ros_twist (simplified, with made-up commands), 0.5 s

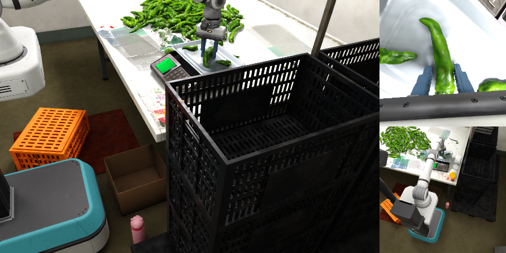R 801 44 781, -5 -5 -100, -75 66 0, 38. Camera 234 -1014 1378, 33 70 -64, 92 -40 4

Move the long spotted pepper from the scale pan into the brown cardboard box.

twist: {linear: {x: 0.000, y: 0.000, z: 0.000}, angular: {x: 0.00, y: 0.00, z: 0.00}}
gripper: {position: 0.030}
